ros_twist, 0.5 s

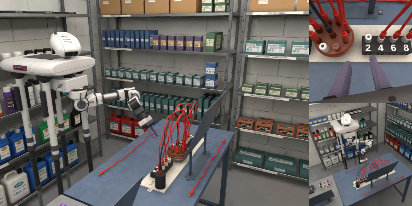R 829 -10 172, 61 -1 -79, 17 -97 15, 32. Base. Camera 1479 -1237 835, -45 84 -31, 88 47 -1

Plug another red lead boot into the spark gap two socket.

twist: {linear: {x: -0.028, y: -0.101, z: 0.058}, angular: {x: -0.41, y: 0.43, z: 0.40}}
gripper: {position: 0.032}
cmd_vel: {linear: {x: 0.000, y: 0.000}, angular: {z: 0.000}}
